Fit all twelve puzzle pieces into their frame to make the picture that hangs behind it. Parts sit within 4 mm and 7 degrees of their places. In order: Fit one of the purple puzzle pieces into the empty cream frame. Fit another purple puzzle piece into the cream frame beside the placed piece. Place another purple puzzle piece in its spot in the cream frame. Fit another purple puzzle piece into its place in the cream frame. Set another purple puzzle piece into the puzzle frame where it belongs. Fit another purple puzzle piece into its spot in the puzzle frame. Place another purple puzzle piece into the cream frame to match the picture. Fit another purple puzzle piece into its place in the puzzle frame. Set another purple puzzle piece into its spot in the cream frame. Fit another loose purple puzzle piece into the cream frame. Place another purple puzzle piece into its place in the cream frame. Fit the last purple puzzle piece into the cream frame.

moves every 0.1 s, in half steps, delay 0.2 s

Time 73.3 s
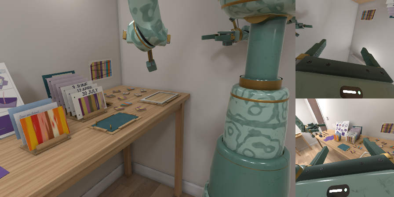C516 R573497500403507475474496597110e661461459 L498497427498507600401489498110e494429340

hold
L501500502
L502502506499500503500
L503508516496502508500
L506514528495504510500
L507518538493504515500
L509522548490504519500
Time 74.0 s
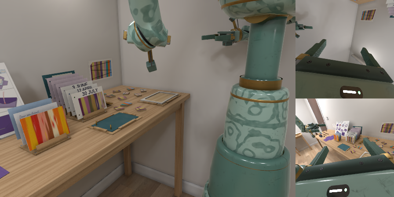C516 R573497500404507475474496597110e661461459 L498498429498508600401486499110e495430341

L509526561487506524500
L512528570484510527500
L513530578483512529500
L516528586482514532500
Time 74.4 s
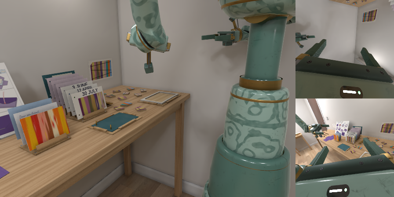C516 R573497500403507475474496597110e661461459 L500504441501516599405470505110e496437346

L518526593480516533500e500532553
L518520600479520535500e496532561
L521514601479524537500e499532564
L523508602478526540500e501530570
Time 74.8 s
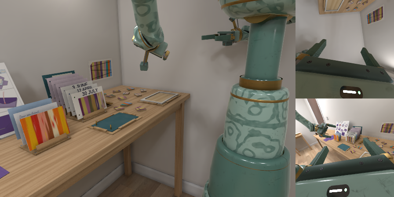C516 R573497500403507475474496597110e661461459 L504510461506530595416450521110e497444358

L526498603478528540500
L530488602479534542500
L530478597479538543500e500516589
L530468591479540543500e502510590
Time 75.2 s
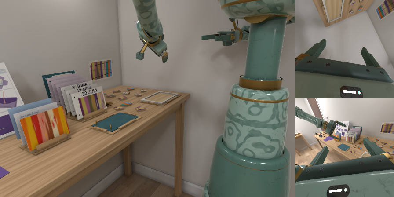C516 R573497500403507475474496597110e661461459 L510511484513547587440434545110e497450375

L530458585480542545500e502504595
L529450575481542547500e499496594
L526442567483544547500e501488593
L523436558484546546500e502482590
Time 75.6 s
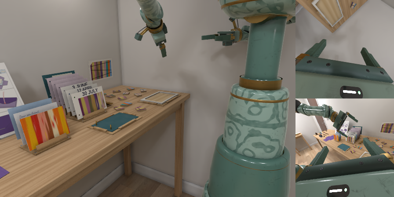C516 R573497500403507475474496597110e661461459 L516503504519564574482428567110e497451395

L517432549484546546500e503476586
L513430542486544545500e505474581
L510428535488542545500e505470575
L506428528489538542500e505468568
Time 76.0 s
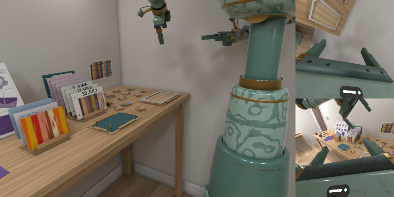C516 R573497500403507475474496597110e661461459 L521489516517579559530438573110e498446414

L504430524491534539500e507468561
L502436518492532537500e508470552
L499440515493528534500e508472546
L498448511495522529500e507474538
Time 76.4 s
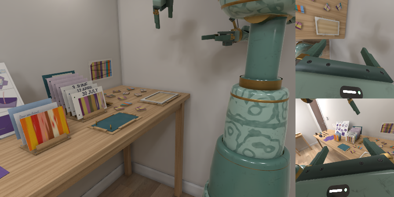C516 R573497500403507475474496597110e661461459 L522473522507586550566459563110e499439427

L499456509495518523500e506478530
L498468507495514517500e506484523
L499478504498508511500
L501488502500504506500
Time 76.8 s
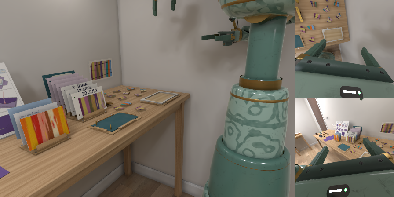C516 R573497500403507475474496597110e661461459 L522464524498588547581474553110e500435433

L500496500
hold
hold
hold
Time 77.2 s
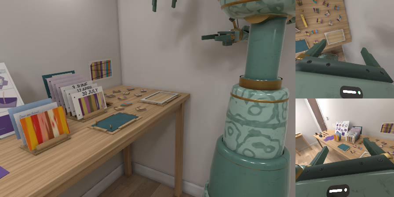C516 R573497500403507475474496597110e661461459 L522461525495589546585480549110e501434435

hold
R500506500e506504506 L500506500e503508501
R500516500e512512511 L499516498e504518501
R500524500e512522511 L502526499e504528501
R500532500e512530509 L502532499e503536501
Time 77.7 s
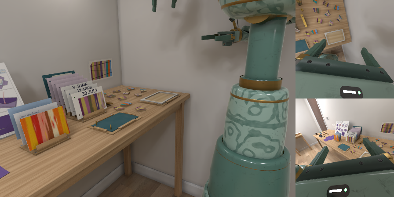C516 R573498500403507475474496597110e662462460 L522461525495589546584479549110e501435435

R502540499e510536509 L500540500e504542501
R500546500e506538511 L500546500e504546499
R500550500e503540509 L499552498e506548498
R502546499e505540507 L499546498e504546499
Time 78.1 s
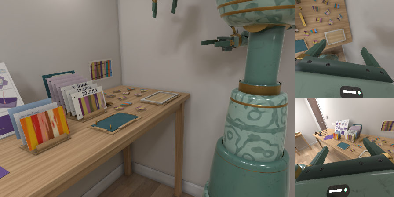C516 R573506500404507475474496597110e664470462 L522470525495589546584479549110e502445434

R499544498e504540505 L500544500e503544501
R499542498e504540505 L500540500e503542501
R500538500e506538504 L499538498e501542502
R500538500e506538504 L499538498e501542502
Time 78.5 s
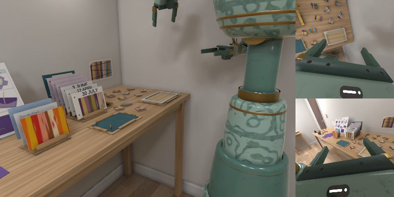C516 R573517500403507475474496597110e665479464 L522481525495589546584479549110e502455434

R500540500e504540505 L500542500e503542501
R500540500e503540503 L500540500e503542501
R500538500e505540502 L500538500e501542502
R500540500e503540503 L502540499e501544502
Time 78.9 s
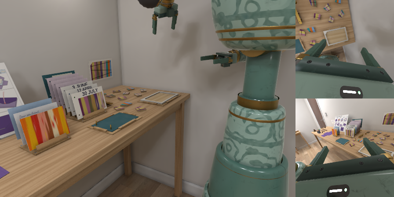C516 R573526500404507475474496597110e665487465 L522490525495589546584479549110e503464434

R501540497e503540503 L502540499e501544502
R501542497e503540503 L499542498e503544501
R500540500e503540503 L499540498e501544502
R500542500e504540505 L500542500e501544502
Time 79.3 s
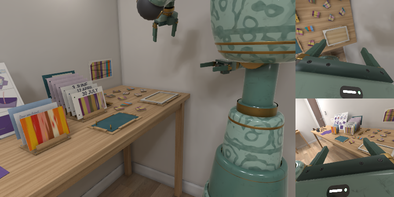C516 R573534500404507475474496597110e666496465 L522498525495589546584479549110e503474434

R500542500e504540505 L500542500e501544502
R500542500e501540504 L500542500e501546502
R500540500e503540503 L500540500e501546502
R500538500e503538503 L500538500e501544504
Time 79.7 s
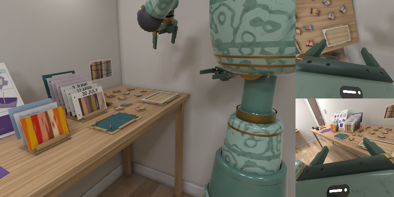C516 R573544500403507475474496597110e667505466 L522508525495589546584479549110e503484435

R500542500e503540503 L499542498e501546502
R500540500e504540505 L499540498e501546502
R500540500e504538505 L500540500e501546504
R500540500e504538505 L502540499e501544504
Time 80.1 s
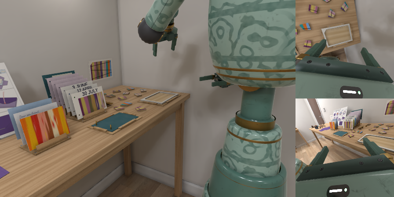C516 R573553500404507475474496597110e667513467 L522517525495589546584479549110e503494435

R500538500e504538505 L502540499e501546504
R502534499e508538504 L499536498e501544504
R501528497e511536502 L499528498e500542506
R499520498e510526505 L500518500e503532508
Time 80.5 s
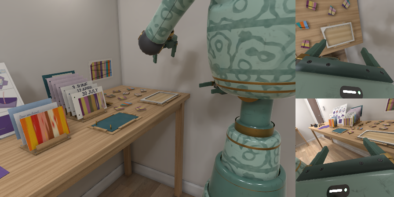C516 R573561500403507475474496597110e668522468 L522526525495589546584479549110e503504435

R500510500e506514504 Le504518505
Re501502504 L502502499
hold
hold
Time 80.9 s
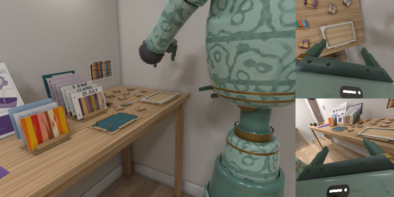C516 R573565500404507475474496597110e670525469 L522529525495589546584479549110e503509436

hold
hold
R500498487499502503500 L494504496
R503494471495504504500 L486512490500498500460
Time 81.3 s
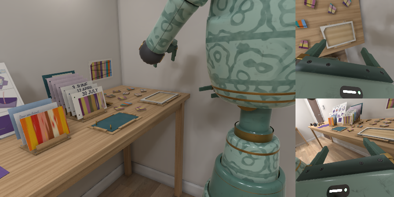C516 R573565500404507475474496597110e670525469 L522529525495589546584479549110e504508436

R513488442485512505500 L468528475498496501460
R524482419475520507500 L448544461499494503471
R538484415470530504500 L431558450498492505500
R547490424470534498500 L424566446498490505500
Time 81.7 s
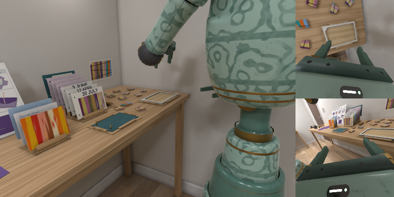C516 R574564494402503479479500598110e673524462 L519532523494589545584480551070e502510433

R559506439469536492500 L420568443496490508500
R564522454471536489500 L421568445496490508500
R568540465471534483500 L427564450498492507500
R574558469471534478500e496460417 L435556455498492505500
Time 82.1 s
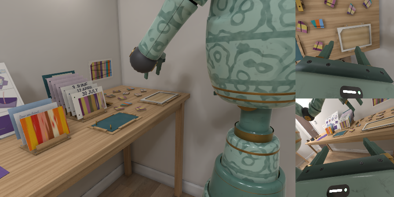C516 R586563477400504505506525597110e683514433 L500547510486589543581485557067e494515415

R578576470470532475500e485468427 L454538467
R578592468469528473500 L477520483
R582608467468526471500 L491508493
R584620462468524469500 L497502499500498500500
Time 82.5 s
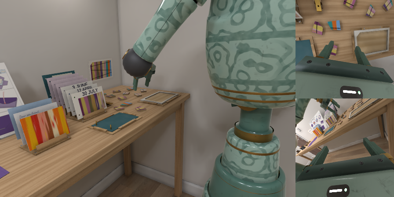C516 R601576470406524526534542584110e681507418 L488558502482589541578488561067e491515407

R584630455467522467500e473514490
R583636453465520466500e466526501
R582640450464518464500
R584644449463516462500
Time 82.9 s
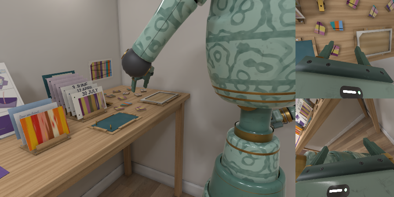C516 R620603462420551532558549565110e676510417 L488559501482589541578488562067e491515407

R584638455463512462500
R582626462465510461500
R566592477474506469500
R547560488481502477500
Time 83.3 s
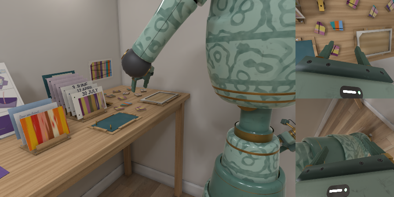C516 R638633452441577523577546544110e668521428 L488558501482589541578488562067e491515407

R525530498489500487500
R509510501
hold
hold
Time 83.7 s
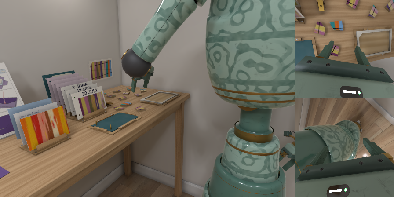C516 R646644449452587515584540537110e665525435 L488558501482589541578488562067e491515407

hold
R500500500 B502500499
B506501494
B512503488
B519505483
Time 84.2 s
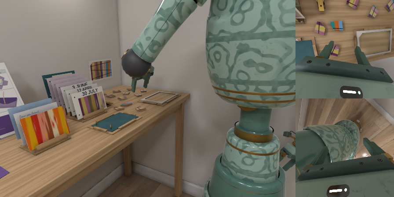C516 R646644450453587515584539537110e664525436 L488558502482589541578488561067e490515408

B524506478
B529507474
B532507470
B533507469
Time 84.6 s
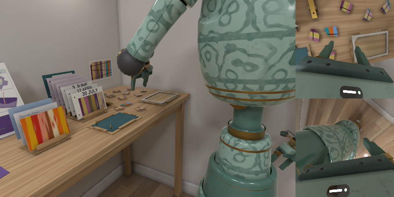C516 R642644452453587518586539533110e660525437 L486558512484589542581488558067e485515417

B534507469
B534508469
B531507471
B527506475
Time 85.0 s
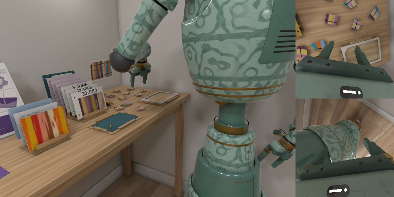C516 R635644458455587522588539525110e651525441 L486558532488589543586488550067e475515438

B523505479
B517504484
B511503490
hold
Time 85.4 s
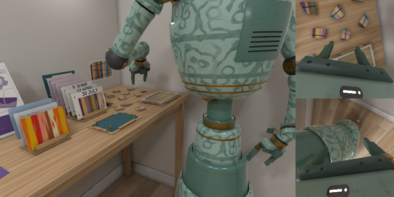C516 R630644464457587525590539518110e644525446 L486559549491590544589488543067e468515456

hold
hold
hold
hold
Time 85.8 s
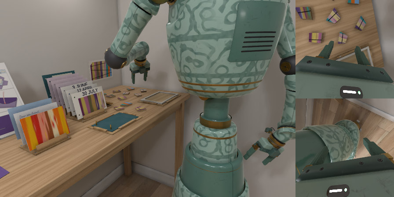C516 R628644465457587526590539517110e643525447 L486559552492590544590488542067e467515460

L495502498
L487506492498500501500
L466520487494500500500
L444532480487498500500
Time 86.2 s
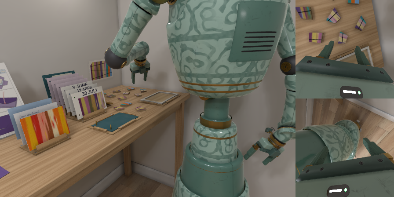C516 R628644465457587526590539517110e643525447 L486559552492590544590488542067e466515459

L428542470478498499500
L421546469470500498500
L422550471462500494500
L429550474456498490500
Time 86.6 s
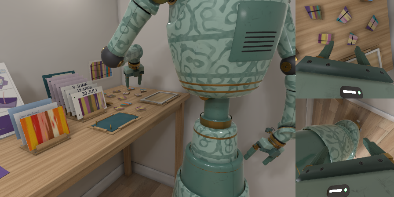C516 R628644465457587526590539517110e643525447 L473567547492594532590493544067e462512459

L453540481462498490500
L477524489471500491500
L491512493483500495500
hold
